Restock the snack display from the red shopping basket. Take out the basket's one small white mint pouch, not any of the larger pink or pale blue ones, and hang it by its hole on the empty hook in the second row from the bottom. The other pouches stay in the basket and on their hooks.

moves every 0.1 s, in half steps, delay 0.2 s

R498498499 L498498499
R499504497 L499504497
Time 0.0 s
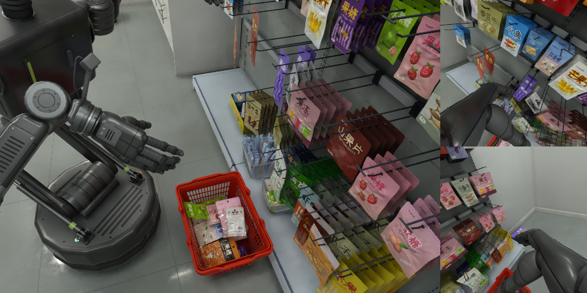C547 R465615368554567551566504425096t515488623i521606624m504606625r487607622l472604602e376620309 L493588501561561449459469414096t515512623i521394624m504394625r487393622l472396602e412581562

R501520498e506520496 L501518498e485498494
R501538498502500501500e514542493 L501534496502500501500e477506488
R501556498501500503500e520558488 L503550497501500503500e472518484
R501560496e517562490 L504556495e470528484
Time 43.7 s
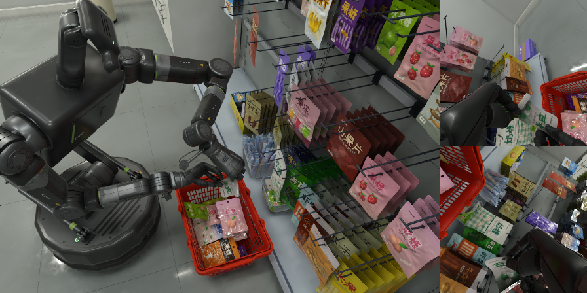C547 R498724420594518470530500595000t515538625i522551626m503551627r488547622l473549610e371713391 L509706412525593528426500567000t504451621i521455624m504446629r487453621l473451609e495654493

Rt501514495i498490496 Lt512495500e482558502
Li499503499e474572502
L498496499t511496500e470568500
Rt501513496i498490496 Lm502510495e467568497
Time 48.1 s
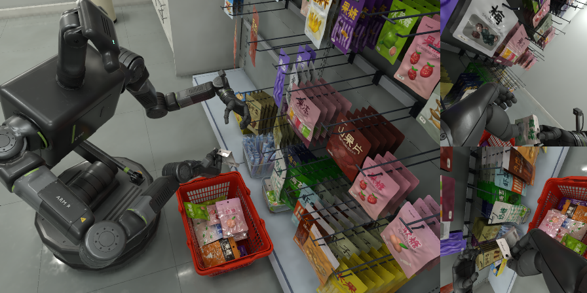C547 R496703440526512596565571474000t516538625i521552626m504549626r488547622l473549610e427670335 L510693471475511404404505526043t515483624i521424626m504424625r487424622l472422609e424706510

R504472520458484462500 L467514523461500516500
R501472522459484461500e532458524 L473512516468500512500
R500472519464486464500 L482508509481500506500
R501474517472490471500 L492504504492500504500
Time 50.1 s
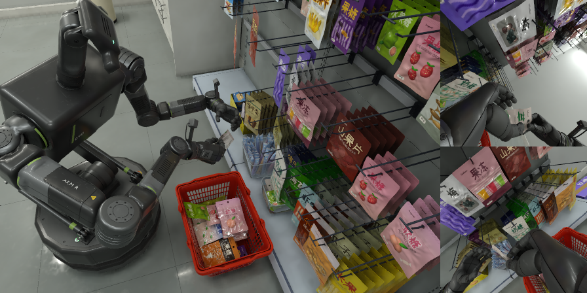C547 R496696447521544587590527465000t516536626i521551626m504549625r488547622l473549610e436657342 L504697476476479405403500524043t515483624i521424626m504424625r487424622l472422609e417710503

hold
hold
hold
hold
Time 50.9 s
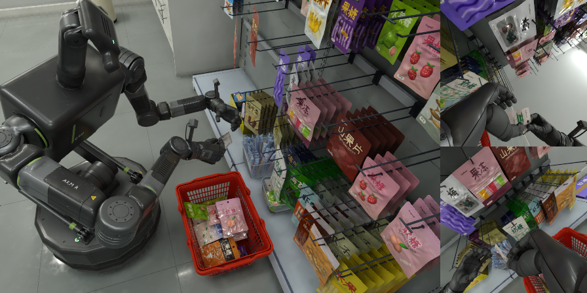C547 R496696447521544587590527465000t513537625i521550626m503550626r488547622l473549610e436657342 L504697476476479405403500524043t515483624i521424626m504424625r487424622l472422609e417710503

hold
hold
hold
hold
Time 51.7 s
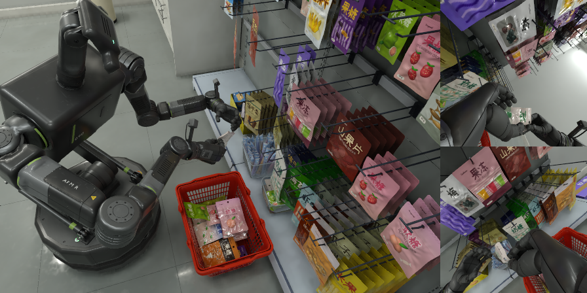C547 R496696447521544587590527465000t511538625i521549625m503552627r488547622l473549610e436657342 L504697476476479405403500524043t515483624i521424626m504424625r487424622l472422609e417710503

hold
hold
hold
hold
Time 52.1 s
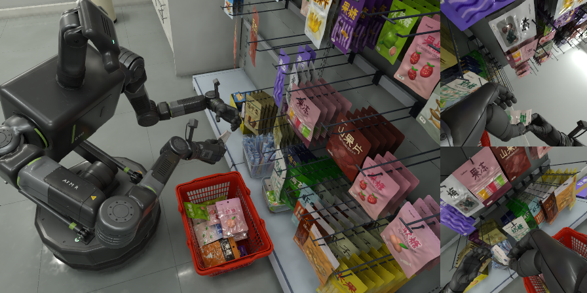C547 R496696447521544587590527465000t509538624i521548625m503553627r488547622l473549610e436657342 L504697476476479405403500524043t515483624i521424626m504424625r487424622l472422609e417710503

hold
Rt507512497
R500498500500496500500 L498492499503500503500
R501498498500490500500e498500495 L500486500510500508500
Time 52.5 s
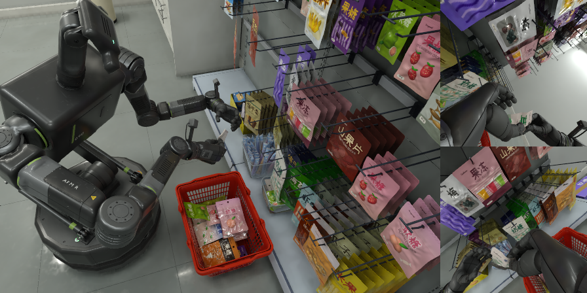C547 R496696447521544587590527465000t508539624i521548625m503553628r488547622l473549610e436657342 L504697476476479405403500524043t515483624i521424626m504424625r487424622l472422609e417710503

R503498499500480500500e495496490 L500478500517500512500
R503498499500474500500 L500472500523502514500
R504496499501466498500 L500470500524502517500e499480540
R505496498501460498500 L500470500524500517500
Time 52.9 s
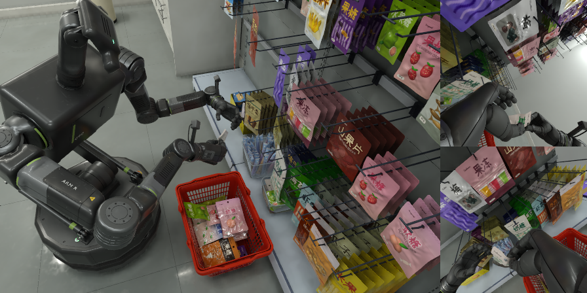C547 R497697447513544589592527473000t510539624i521550625m503553628r488547622l473549610e436657341 L504694476477485404403492524043t515483624i521424626m504424625r487424622l472422609e416708506

R505496498500458500500 L502470501524500517500
R507496498500456500500 L502468501526500517500
R509494499501458498500 L501472498523502519500
R510494497501458498500e527420577 L498476493523502519500
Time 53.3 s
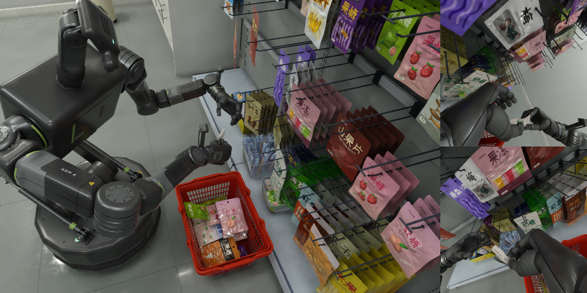C547 R497697447489544589596527499000t511539625i521550626m503553627r488547622l473549610e439643341 L505689476478499403405477522043t515483624i521424626m504424625r487424622l472422609e416704515

R505494498500462500500e517460563 L496484486524502517500
R501498498499466502500 L493490478526500517500
R500496500500476500500e508502532 L493496472524500517500
R497498501500484500500 L491500470524500517500
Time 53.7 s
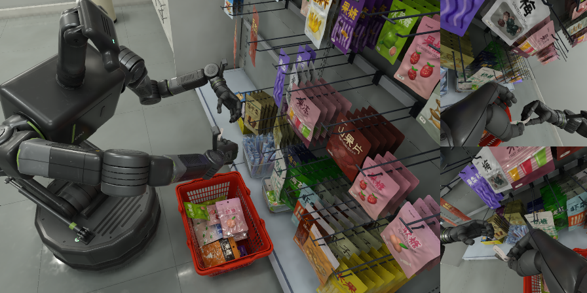C547 R498696446466544583593526525000t511539625i521551626m503552627r488547622l473549610e444627354 L504686474476512404409462518043t515483624i521424626m504424625r487424622l472422609e418697525

L492500474519502513500
L492498480514502509500
L493500489508500507500
R498498499500500500500
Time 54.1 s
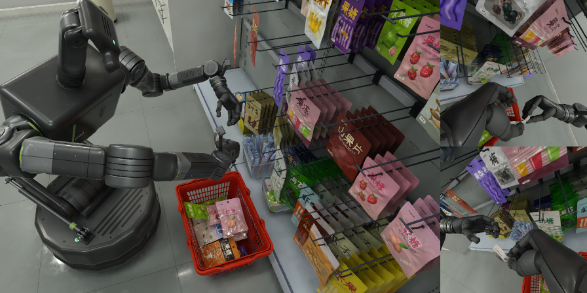C547 R498696446458544579590526534000t511539625i521551626m503552627r488547622l473549610e446626359 L503687469473524407414450512043t515483624i521424626m504424625r487424622l472422609e421691531

hold
hold
hold
hold
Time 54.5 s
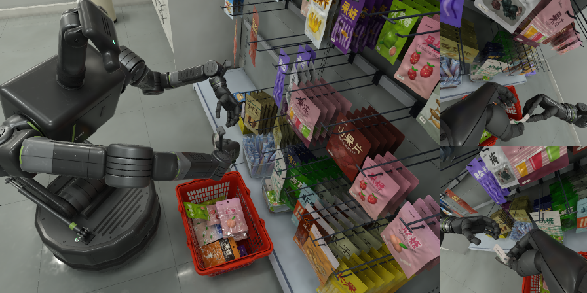C547 R498697446457544579590526534000t511539625i521551626m503552627r488547622l473549610e446627359 L503688468473526407415448510043t515483624i521424626m504424625r487424622l472422609e422691532

hold
hold
hold
hold
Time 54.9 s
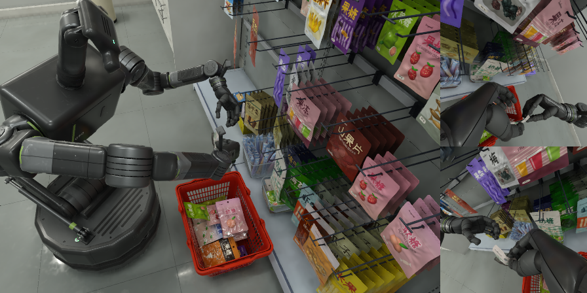C547 R498696446457544579590526534000t510539625i521549625m503553628r488547622l473549610e446626359 L503687468473526407415448510043t515483624i521424626m504424625r487424622l472422609e422691532

hold
hold
hold
hold
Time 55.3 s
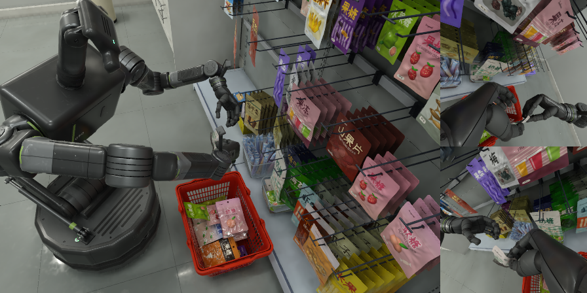C547 R498696446457544579590526534000t509539624i521549625m503553628r488547622l473549610e446626359 L503687468473526407415448510043t515483624i521424626m504424625r487424622l472422609e422691532

hold
hold
hold
hold
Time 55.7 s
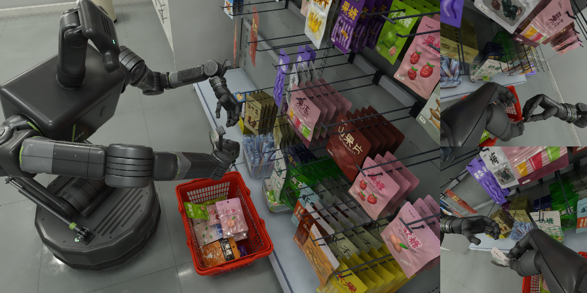C547 R498697446457544579590526534000t508539624i521548625m503553628r488547622l473549610e446626359 L503687468473526407415448510043t515483624i521424626m504424625r487424622l472422609e422691532

hold
hold
hold
hold
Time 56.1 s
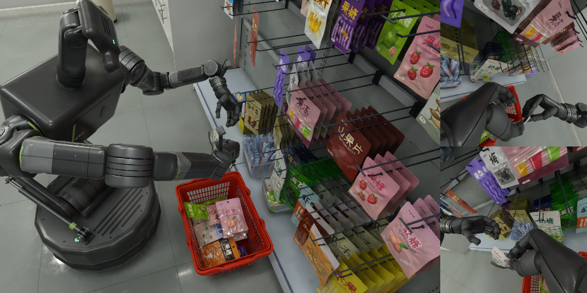C547 R498697446458544579590526534000t508539624i521548625m503554628r488547622l473549610e446626359 L503687468473526407415448510043t515483624i521424626m504424625r487424622l472422609e422691532

hold
hold
hold
hold
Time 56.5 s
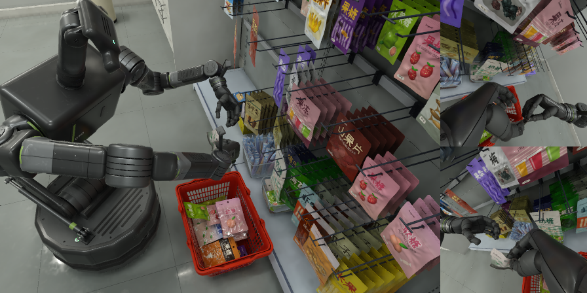C547 R498697446458544579590526534000t508539624i521548625m503554628r488547622l473549610e446626359 L503687468473526407415448510043t515483624i521424626m504424625r487424622l472422609e422691532

hold
hold
hold
hold
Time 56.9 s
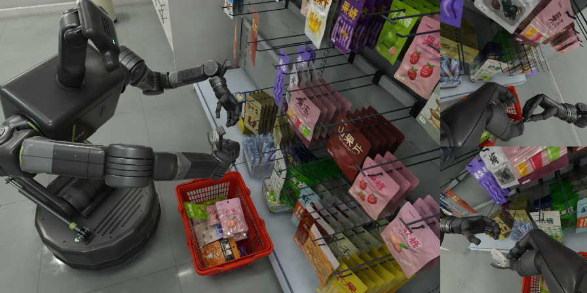C547 R498697446457544579590526534000t508539624i521548625m503554628r488547622l473549610e446626359 L503687468473526407415448510043t515483624i521424626m504424625r487424622l472422609e422691532

hold
hold
hold
hold
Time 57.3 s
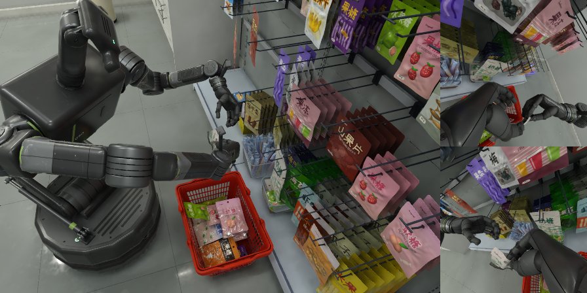C547 R498697446458544579590526534000t507541624i521547624m503555629r488547622l473549610e446626359 L503687468473526407415448510043t515483624i521424626m504424625r487424622l472422609e422691532

hold
hold
hold
hold
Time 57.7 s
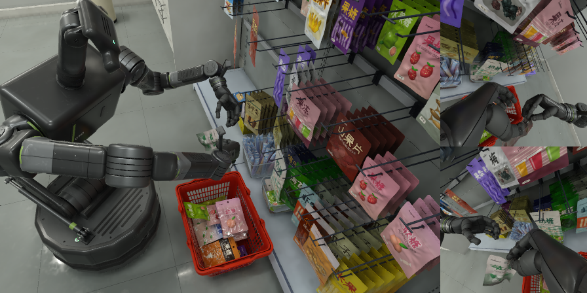C547 R498697446457544579590526534000t507541624i521548625m503555629r488547622l473549610e446627359 L503687468473526407415448510043t515483624i521424626m504424625r487424622l472422609e422691532

hold
hold
hold
hold
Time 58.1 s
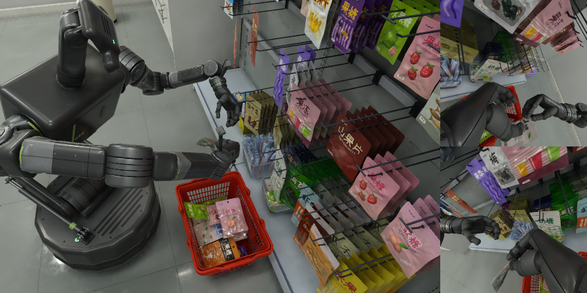C547 R498697446458544579590526534000t507539624i521547624m503554628r488547622l473549610e446627359 L503687468473526407415448510043t515483624i521424626m504424625r487424622l472422609e422691532

hold
hold
hold
hold
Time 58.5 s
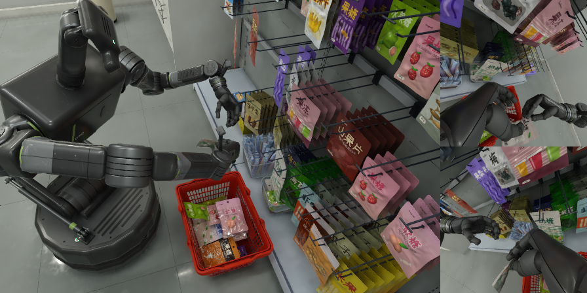C547 R498697446458544579590526534000t507539624i521547625m503554628r488547622l473549610e446627359 L503687468473526407415448510043t515483624i521424626m504424625r487424622l472422609e422691532

hold
hold
hold
hold
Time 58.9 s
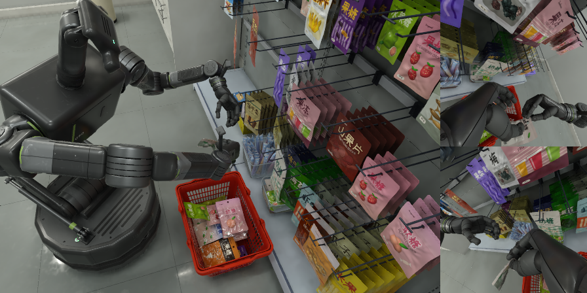C547 R498697446458544579590526534000t508540624i521548625m503555628r488547622l473549610e446627359 L503687468473526407415448510043t515483624i521424626m504424625r487424622l472422609e422691532

hold
hold
hold
hold
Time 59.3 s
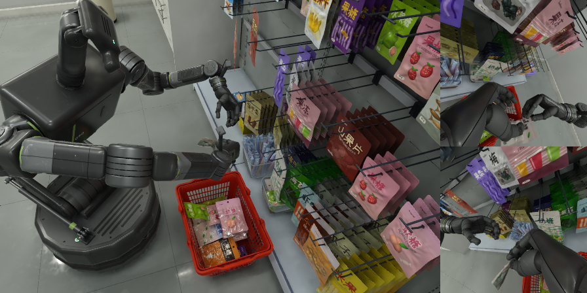C547 R498697446458544579590526534000t508540624i521548625m503555628r488547622l473549610e446627359 L503687468473526407415448510043t515483624i521424626m504424625r487424622l472422609e422691532

hold
hold
hold
hold
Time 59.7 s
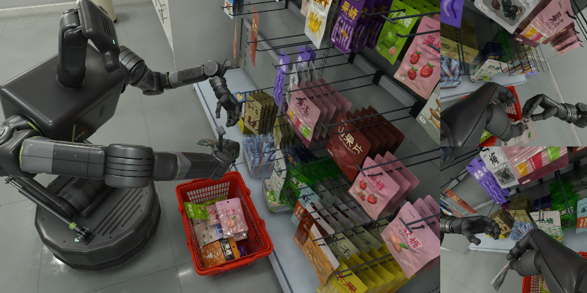C547 R498697446458544579590526534000t508540624i521548625m503555628r488547622l473549610e446627359 L503687468473526407415448510043t515483624i521424626m504424625r487424622l472422609e422691532

hold
hold
hold
hold
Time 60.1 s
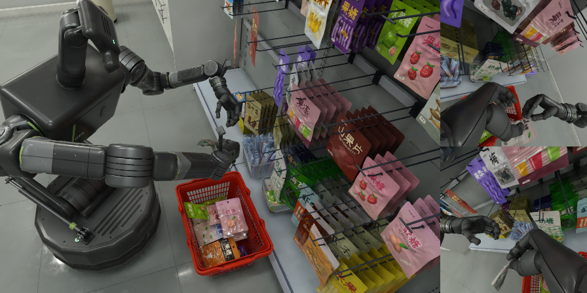C547 R498697446458544579590526534000t508540624i521548625m503555628r488547622l473549610e446627359 L503687468473526407415448510043t515483624i521424626m504424625r487424622l472422609e422691532

hold
hold
hold
hold
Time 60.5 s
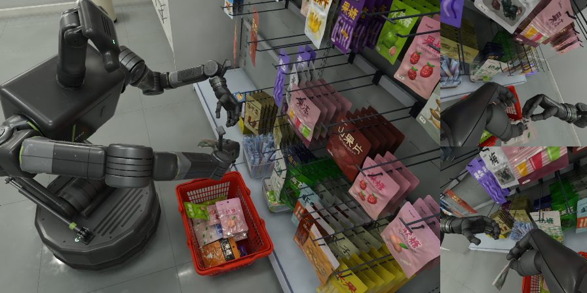C547 R498697446458544579590526534000t508540624i521548625m503555628r488547622l473549610e446627359 L503687468473526407415448510043t515483624i521424626m504424625r487424622l472422609e422691532

hold
hold
hold
hold
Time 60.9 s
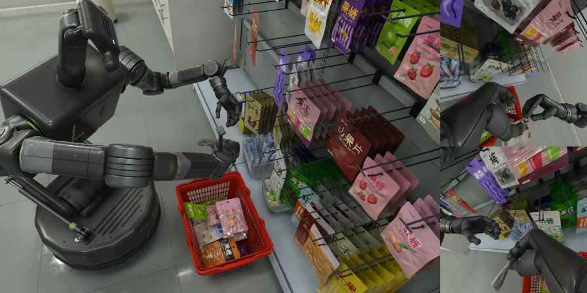C547 R498697446458544579590526534000t508540624i521548625m503555628r488547622l473549610e446627359 L503687468473526407415448510043t515483624i521424626m504424625r487424622l472422609e422691532

hold
hold
hold
hold
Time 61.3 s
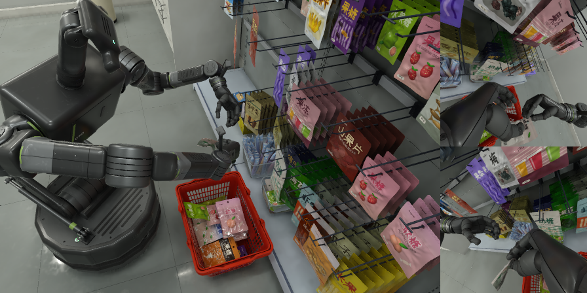C547 R498697446458544579590526534000t508540624i521548625m503555628r488547622l473549610e446627359 L503687468473526407415448510043t515483624i521424626m504424625r487424622l472422609e422691532

hold
hold
hold
hold
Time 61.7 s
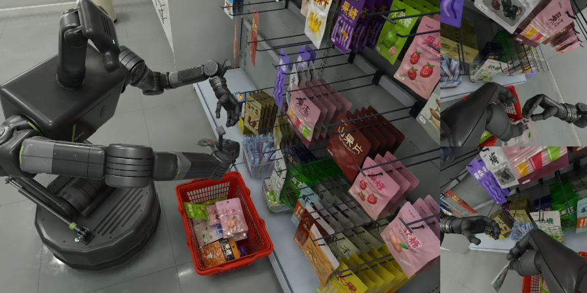C547 R498697446458544579590526534000t508540624i521548625m503555628r488547622l473549610e446627359 L503687468473526407415448510043t515483624i521424626m504424625r487424622l472422609e422691532

hold
hold
hold
hold
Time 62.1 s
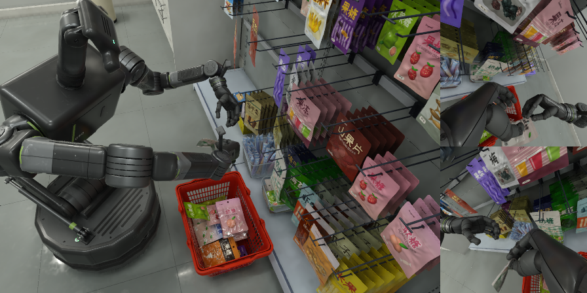C547 R498697446458544579590526534000t508540624i521548625m503555628r488547622l473549610e446627359 L503687468473526407415448510043t515483624i521424626m504424625r487424622l472422609e422691532

hold
hold
hold
hold
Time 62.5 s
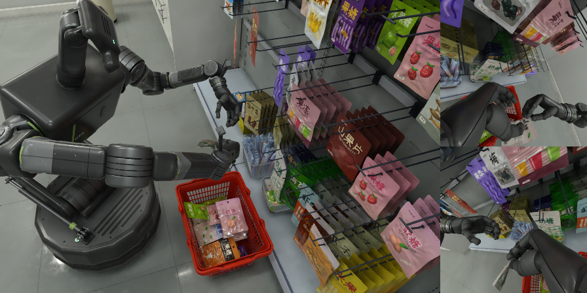C547 R498697446458544579590526534000t508540624i521549625m503555628r488547622l473549610e446627359 L503687468473526407415448510043t515483624i521424626m504424625r487424622l472422609e422691532

hold
hold
hold
hold
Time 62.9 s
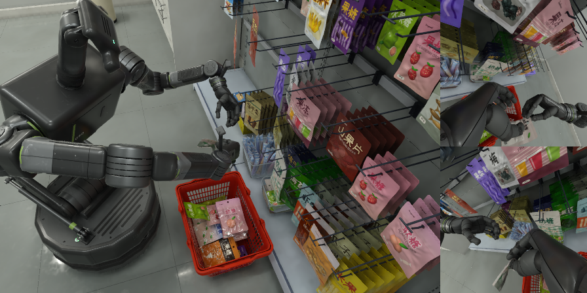C547 R498697446458544579590526534000t508540624i521549625m503555628r488547622l473549610e446627359 L503687468473526407415448510043t515483624i521424626m504424625r487424622l472422609e422691532

hold
hold
hold
hold
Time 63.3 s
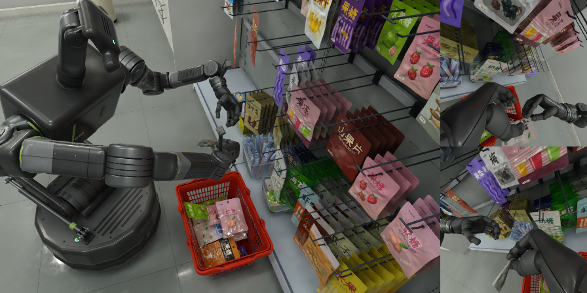C547 R498697446457544579590526534000t508540624i521549625m503555628r488547622l473549610e446627359 L503687468473526407415448510043t515483624i521424626m504424625r487424622l472422609e422691532

hold
hold
hold
hold
